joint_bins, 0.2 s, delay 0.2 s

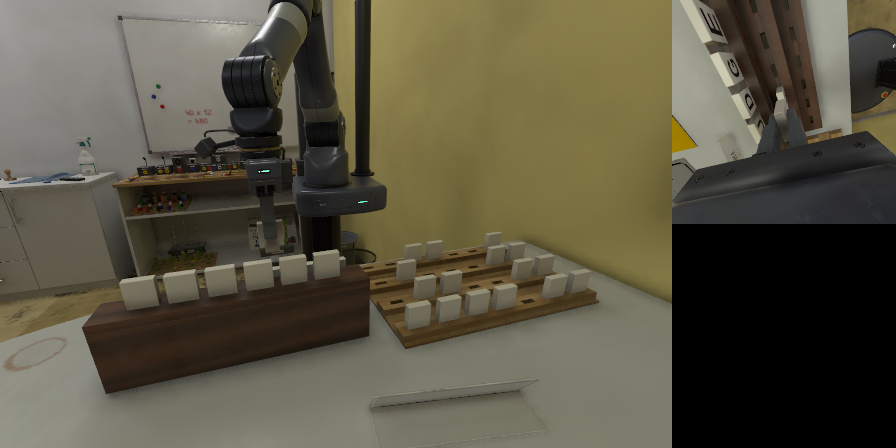R joints 21 45 78 0 58 -116, 529 -174 190, -1 1 -100, -100 -9 1, 12. Torso joints 534. Base. Camera 1018 -149 359, -93 17 -32, 19 98 -3

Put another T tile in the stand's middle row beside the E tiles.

131 134 123 128 127 125 0 128 128 128 128
